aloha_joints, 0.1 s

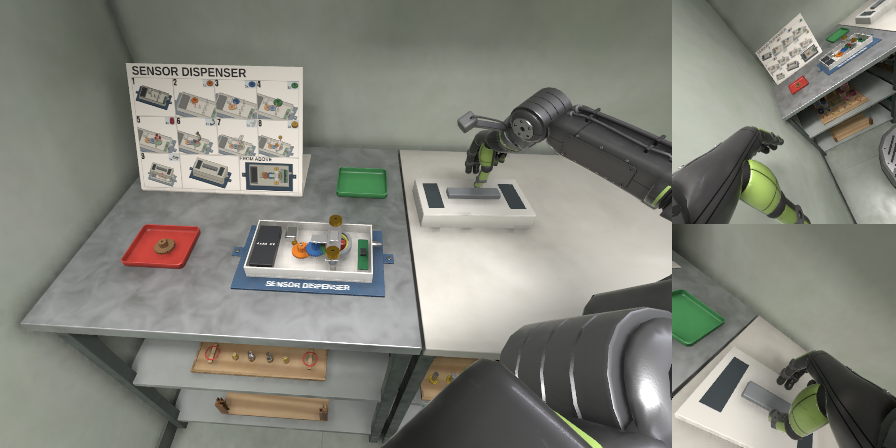R joints 116 103 -115 95 62 -60 40, 378 -641 908, 2 0 -100, 76 -65 1, 34, tips 15 22 124, 24 71 126, 6 72 125, -10 41 66, -21 40 59. L joints -18 69 70 122 106 -106 -8, 266 413 1075, 0 0 -100, -85 53 0, 96, tips 15 12 123, 21 -106 124, 4 -106 125, -13 -107 122, -28 -104 102. Torso joints 372. Base. Head -36 45. Camera 85 -48 1343, 57 -41 -71, -59 -81 0
[-0.320, 1.200, 1.225, 2.127, 1.855, -1.858, -0.131, 1.00, 0.015, 0.012, 0.123, 0.021, -0.106, 0.124, 0.004, -0.106, 0.125, -0.013, -0.107, 0.122, -0.028, -0.104, 0.102, 2.024, 1.792, -2.008, 1.659, 1.081, -1.046, 0.701, 0.36, 0.015, 0.022, 0.124, 0.024, 0.071, 0.126, 0.006, 0.072, 0.125, -0.010, 0.041, 0.066, -0.021, 0.040, 0.059, 0.372, 0.000, 0.000, 0.000, -0.628, 0.788]

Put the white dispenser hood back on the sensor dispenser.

[-0.320, 1.201, 1.225, 2.127, 1.855, -1.859, -0.132, 1.00, 0.015, 0.012, 0.123, 0.021, -0.106, 0.124, 0.004, -0.106, 0.125, -0.013, -0.107, 0.122, -0.028, -0.104, 0.102, 2.008, 1.789, -2.025, 1.599, 1.122, -0.971, 0.612, 0.36, 0.015, 0.022, 0.124, 0.024, 0.071, 0.126, 0.006, 0.071, 0.125, -0.010, 0.041, 0.066, -0.021, 0.040, 0.059, 0.372, 0.000, 0.000, 0.000, -0.625, 0.788]
